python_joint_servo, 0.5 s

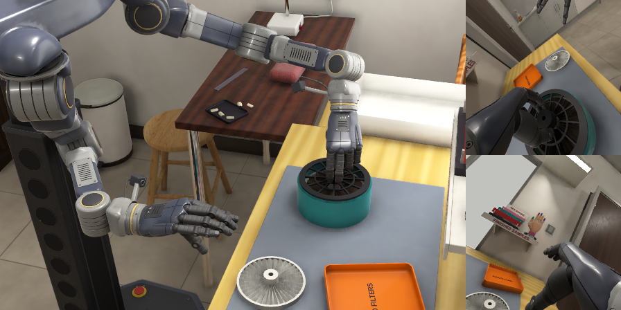R joints 67 -34 -22 123 79 -54 -82, 429 -236 180, 81 14 -57, 58 -5 81, 96, tips 15 -12 123, 21 106 124, 4 106 125, -13 107 122, -28 104 102. L joints 33 64 -69 65 86 -73 -54, 569 116 110, 0 1 -100, -23 97 1, 36, tips 14 -21 125, 24 -72 126, 6 -72 126, -10 -41 66, -21 -39 59. Torso joints 617. Base. Camera 818 -1031 972, -33 75 -57, 93 36 -6
right.servo_j([1.176, -0.589, -0.377, 2.152, 1.387, -0.946, -1.437])
right.gripper.move(0.096)
right.move_thumb(0.015, -0.012, 0.123)
right.move_index(0.021, 0.106, 0.124)
right.move_middle(0.004, 0.106, 0.125)
right.move_ring(-0.013, 0.107, 0.122)
right.move_little(-0.028, 0.104, 0.102)
left.servo_j([0.576, 1.116, -1.212, 1.133, 1.509, -1.272, -0.946])
left.gripper.move(0.036)
left.move_thumb(0.014, -0.021, 0.125)
left.move_index(0.024, -0.072, 0.126)
left.move_middle(0.006, -0.072, 0.126)
left.move_ring(-0.010, -0.041, 0.066)
left.move_little(-0.021, -0.039, 0.059)
torso.move(0.617)
base.move(0.000, 0.000, 0.000)

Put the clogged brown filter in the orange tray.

right.servo_j([1.176, -0.589, -0.377, 2.152, 1.387, -0.945, -1.439])
left.servo_j([0.674, 0.994, -1.312, 1.543, 0.761, -1.160, 0.346])
left.gripper.move(0.017)
left.move_thumb(0.016, -0.038, 0.121)
left.move_index(0.022, -0.059, 0.123)
left.move_middle(0.006, -0.061, 0.122)
left.move_ring(-0.010, -0.041, 0.062)
left.move_little(-0.020, -0.040, 0.055)
